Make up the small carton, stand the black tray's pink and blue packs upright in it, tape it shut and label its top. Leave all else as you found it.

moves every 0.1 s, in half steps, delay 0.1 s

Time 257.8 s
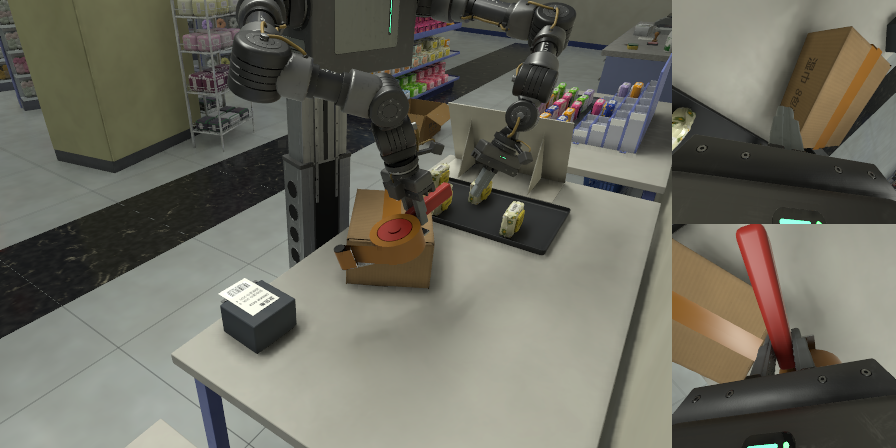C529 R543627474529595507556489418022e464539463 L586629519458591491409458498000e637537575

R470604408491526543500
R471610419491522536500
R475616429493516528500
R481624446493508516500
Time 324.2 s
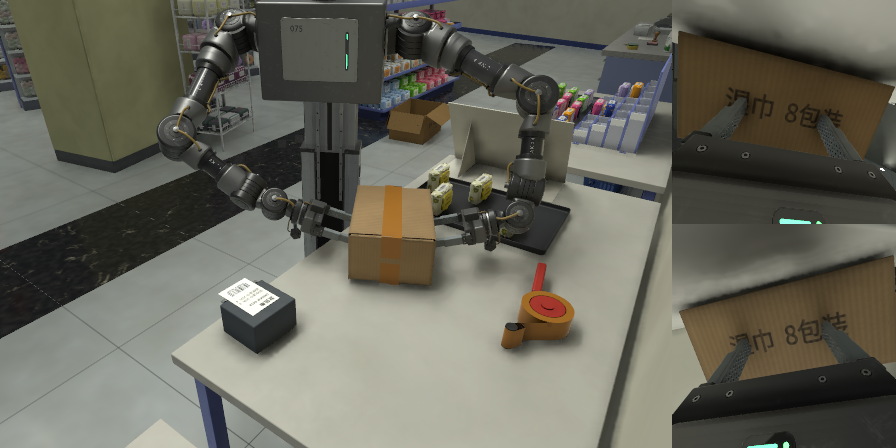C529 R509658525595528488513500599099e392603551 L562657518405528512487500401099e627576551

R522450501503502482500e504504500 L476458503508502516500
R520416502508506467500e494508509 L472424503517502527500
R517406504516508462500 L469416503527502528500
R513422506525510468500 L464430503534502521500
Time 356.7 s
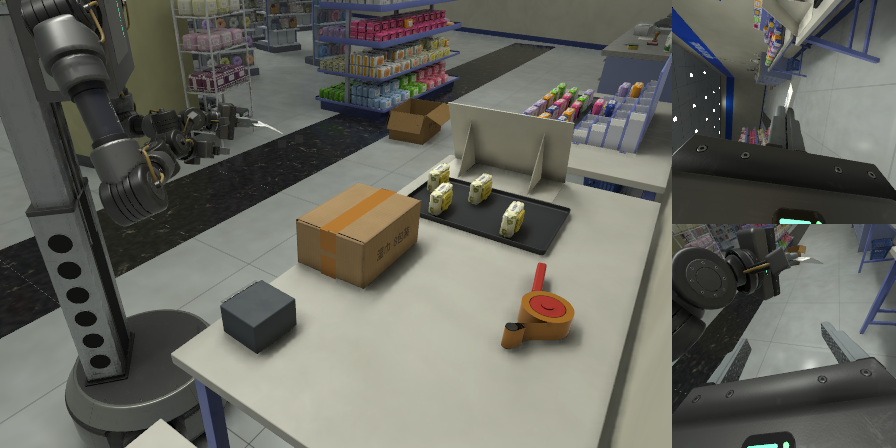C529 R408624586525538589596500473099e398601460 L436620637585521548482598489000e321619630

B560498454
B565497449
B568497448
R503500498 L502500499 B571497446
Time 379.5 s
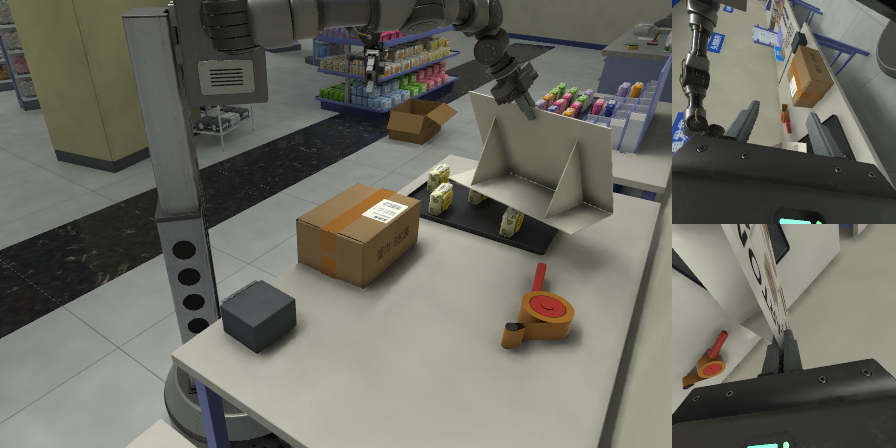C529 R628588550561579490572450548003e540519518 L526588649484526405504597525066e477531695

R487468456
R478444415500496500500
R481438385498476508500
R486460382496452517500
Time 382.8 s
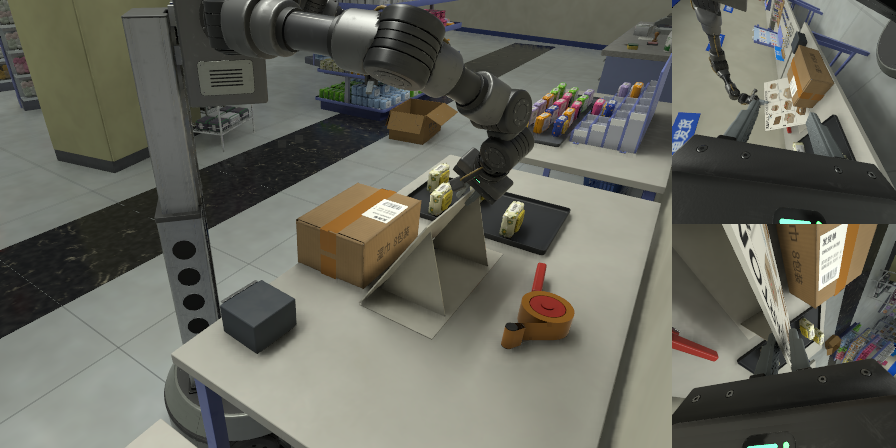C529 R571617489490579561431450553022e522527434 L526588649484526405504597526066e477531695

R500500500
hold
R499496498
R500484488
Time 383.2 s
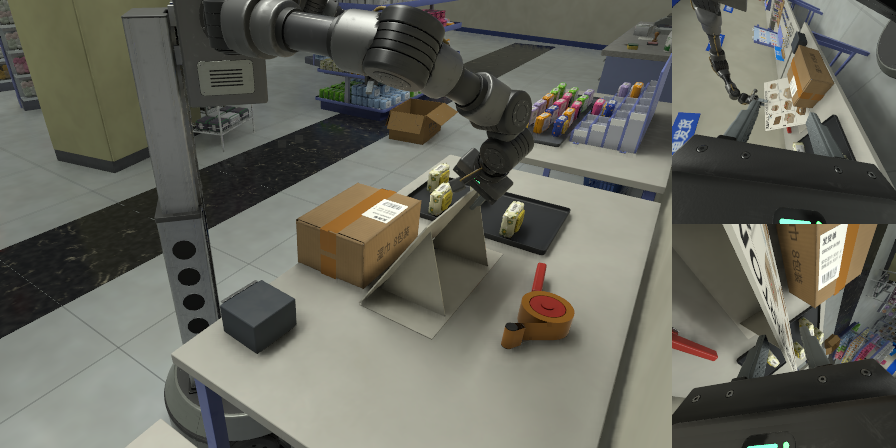C529 R571617489490578561431450553044e522527433 L526588649484526405504597526066e477531695

R503466475
R508442455
R510420444500500500522
R507400451
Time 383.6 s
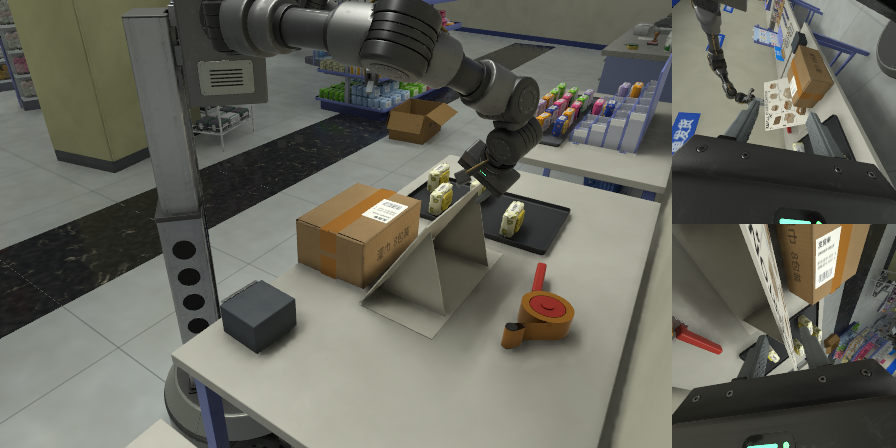C529 R572609483490578561431450553044e520524431 L526588649484526405504597526066e477531695

R503396467
R501428486
hold
hold
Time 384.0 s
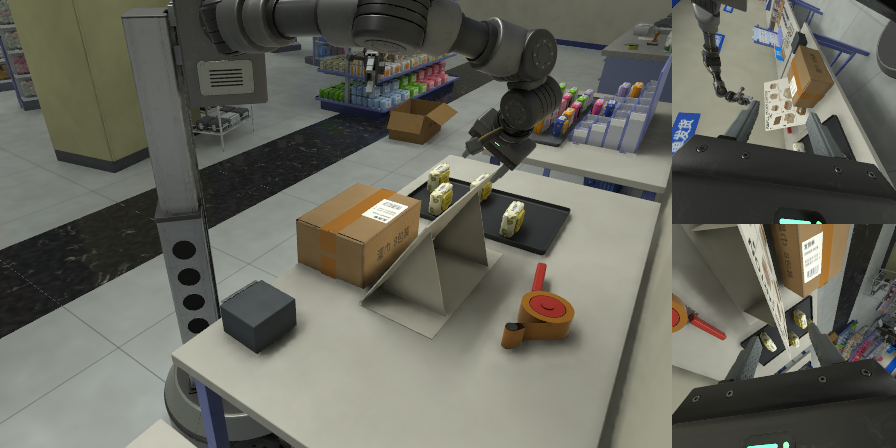C529 R573592477490578561431450553066e517514428 L526588649484526405504597525066e477531695

hold
hold
hold
hold
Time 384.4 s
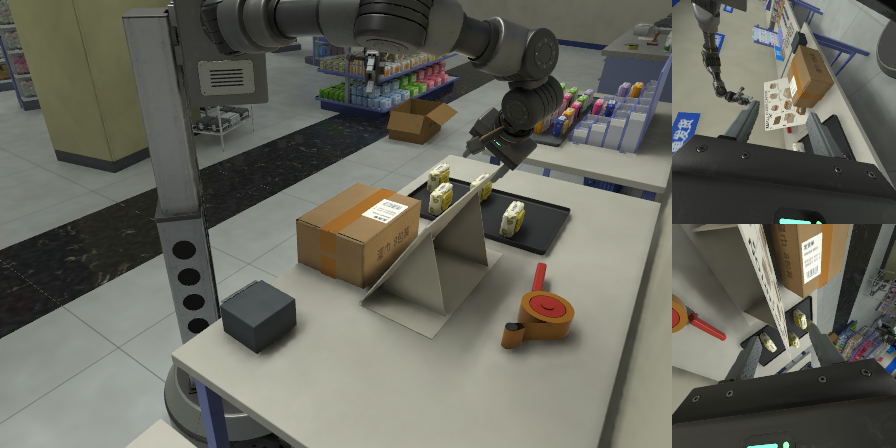C529 R573592477490578561431450553066e517514429 L526588649484526405504597526066e477531695

hold
hold
hold
hold
hold
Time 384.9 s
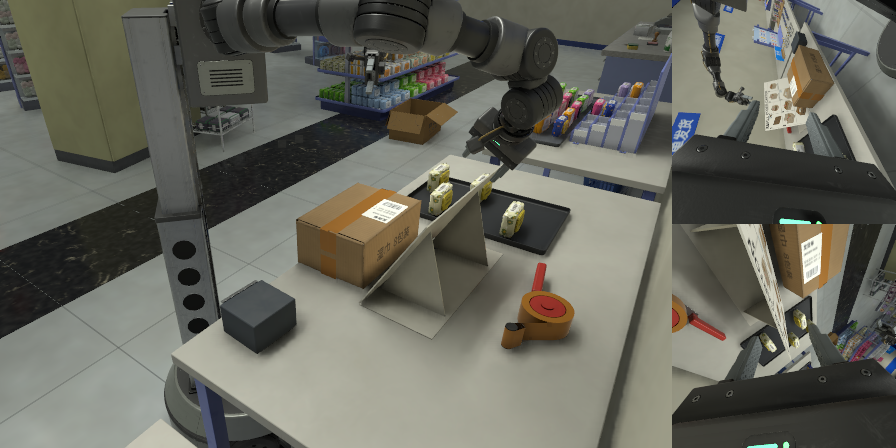C529 R573592477490578561431450553066e517514429 L526588649484526405504597526066e477531695

hold
hold
hold
hold
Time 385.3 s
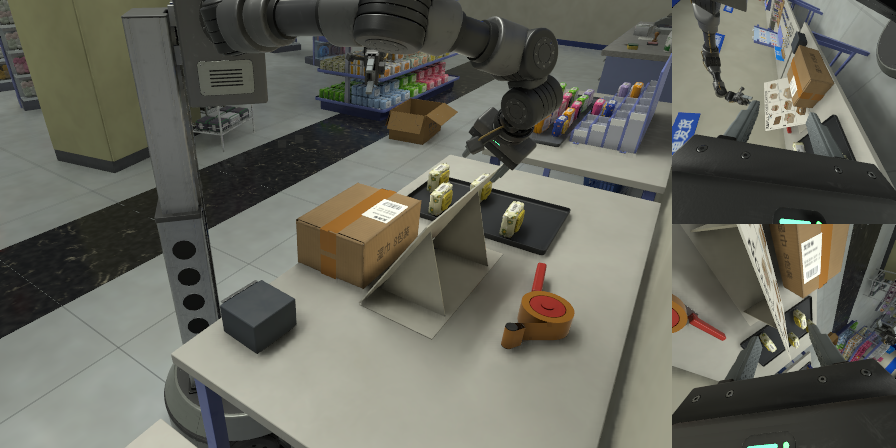C529 R573592477490578561431450553066e517514429 L526588649484526405504597526066e477531695

hold
hold
hold
hold
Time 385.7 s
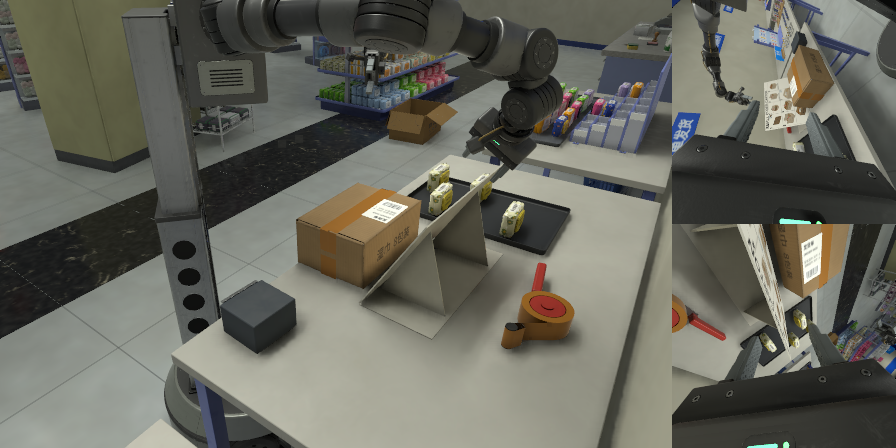C529 R573592477490578561431450553066e517514429 L526588649484526405504597526066e477531695

done
